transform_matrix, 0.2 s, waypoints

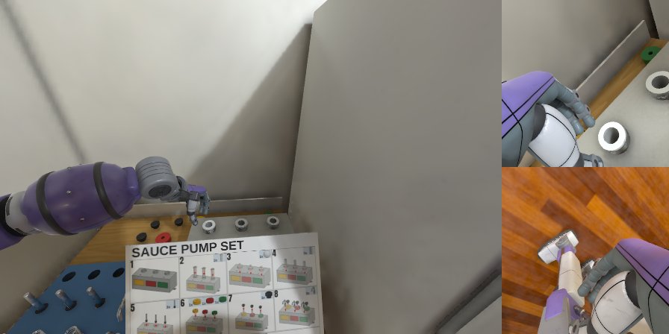R -28 -214 491, 75 43 -50, -60 12 -79, 30, tips 15 25 124, 21 69 125, 4 69 126, -12 70 122. L 537 255 981, 0 1 -100, -100 2 0, 34, tips 14 -22 125, 24 -71 126, 6 -70 125, -10 -40 61. Base. Camera 173 17 1354, 88 17 -45, 20 -98 0
right matrix: 0.282 -0.603 0.746 -0.028 -0.893 0.120 0.435 -0.214 -0.352 -0.788 -0.505 0.491; gripper: 0.030; thumb: 0.015 0.025 0.124; index: 0.021 0.069 0.125; middle: 0.004 0.069 0.126; ring: -0.012 0.070 0.122
left matrix: -0.018 -1.000 -0.001 0.537 -1.000 0.018 0.005 0.255 -0.005 0.001 -1.000 0.981; gripper: 0.034; thumb: 0.014 -0.022 0.125; index: 0.024 -0.071 0.126; middle: 0.006 -0.070 0.125; ring: -0.010 -0.040 0.061
base: 0.000 0.000 0.000

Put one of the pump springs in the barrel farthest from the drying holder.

right matrix: 0.282 -0.603 0.746 -0.028 -0.893 0.119 0.435 -0.214 -0.351 -0.788 -0.505 0.491
left matrix: -0.088 -0.996 0.000 0.497 -0.996 0.088 0.005 0.285 -0.005 0.001 -1.000 0.986; gripper: 0.037; thumb: 0.014 -0.021 0.125; index: 0.023 -0.073 0.126; middle: 0.006 -0.072 0.125; ring: -0.011 -0.040 0.065
